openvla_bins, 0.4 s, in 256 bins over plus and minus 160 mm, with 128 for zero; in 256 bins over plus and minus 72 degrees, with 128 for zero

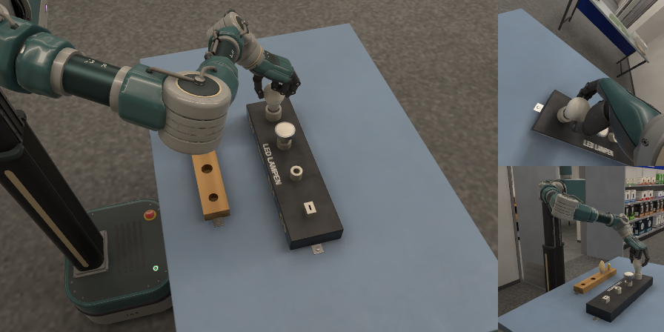R 62 -183 1048, 2 58 81, 98 -15 9, 47, tips 15 15 124, 24 77 125, 6 77 125, -10 42 56, -22 42 51. Base. Camera 874, -2 -59 -81

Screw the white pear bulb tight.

128 129 128 129 177 195 86 128 128 128 128 128 128 128 128 128 128 128 128 128 128 128 128 128 128
